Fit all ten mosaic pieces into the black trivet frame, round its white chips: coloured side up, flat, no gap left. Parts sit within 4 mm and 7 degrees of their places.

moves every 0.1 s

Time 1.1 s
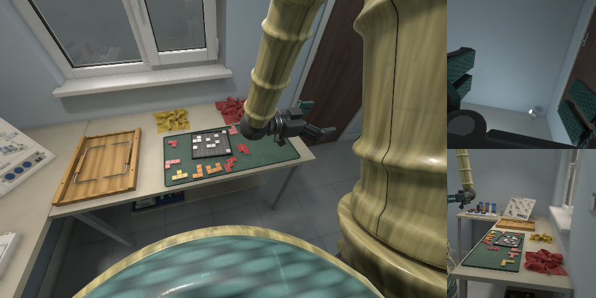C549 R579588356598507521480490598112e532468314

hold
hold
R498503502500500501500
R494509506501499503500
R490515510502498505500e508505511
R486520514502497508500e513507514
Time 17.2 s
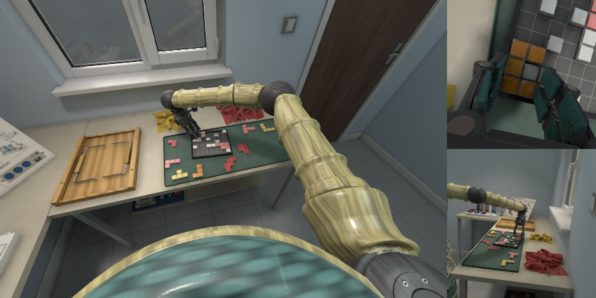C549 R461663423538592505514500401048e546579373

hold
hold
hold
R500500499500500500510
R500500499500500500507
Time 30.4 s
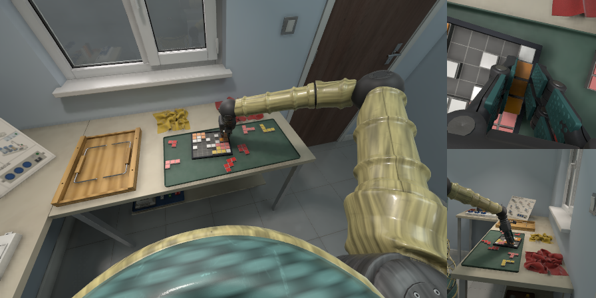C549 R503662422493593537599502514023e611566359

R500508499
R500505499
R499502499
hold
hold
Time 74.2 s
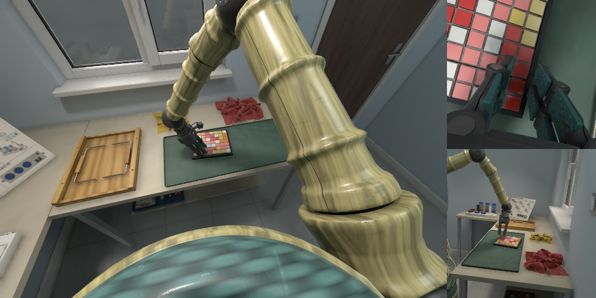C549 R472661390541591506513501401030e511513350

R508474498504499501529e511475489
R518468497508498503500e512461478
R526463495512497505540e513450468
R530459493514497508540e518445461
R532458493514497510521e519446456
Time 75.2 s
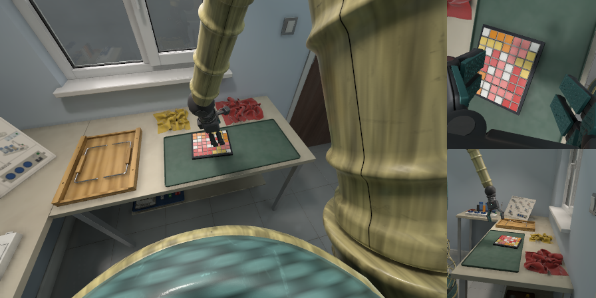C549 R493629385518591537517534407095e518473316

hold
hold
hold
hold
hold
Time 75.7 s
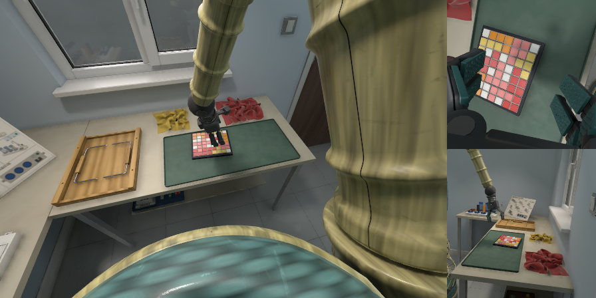C549 R494630385518591537517534408095e517473315

hold
hold
R500500500
hold
hold
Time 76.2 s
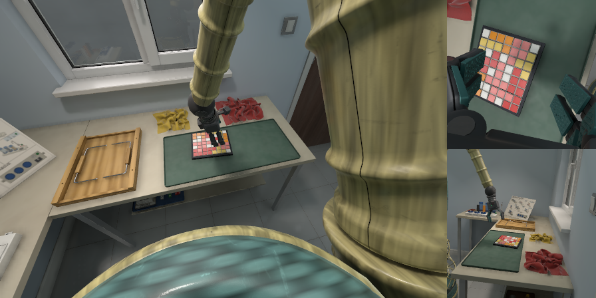C549 R494630385518591537517534407095e517473315

hold
hold
hold
hold
hold
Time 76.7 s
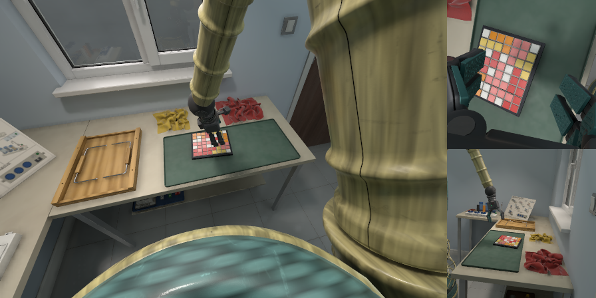C549 R494630385518591537517534407095e517473315

hold
hold
hold
hold
hold
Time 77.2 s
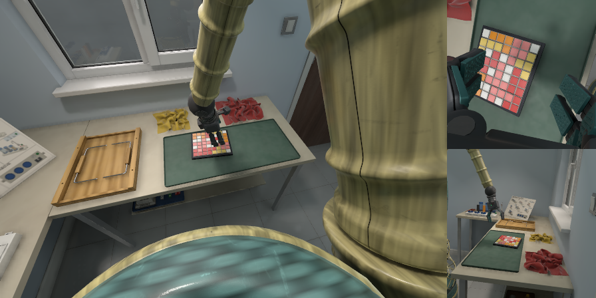C549 R494630385518591537517534407095e517473315

done
